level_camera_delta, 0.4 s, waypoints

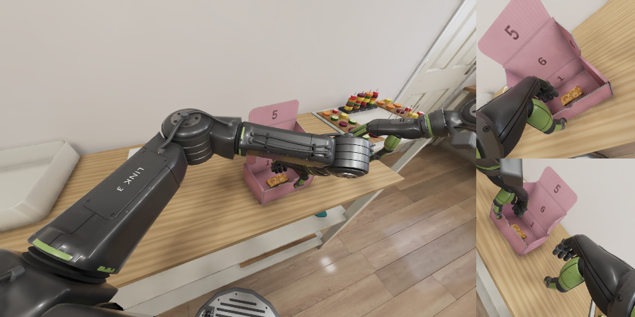R 377 322 374, -16 98 14, -73 -21 65, 51, tips 15 14 124, 21 80 125, 4 80 125, -13 80 122, -28 83 109. L 163 384 327, -2 100 7, 41 7 -91, 50, tips 15 -14 124, 21 -79 126, 4 -80 125, -12 -80 122, -27 -82 109. Base. Head 8 43. Camera 495, 0 68 73, 100 0 0

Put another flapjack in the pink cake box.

R499499501500500500501t500500500i500501500m500500500r500500500l500500500 L425497442498491500501t500500500i500500500m500500500r500500500l500500500 B500500500 E500500
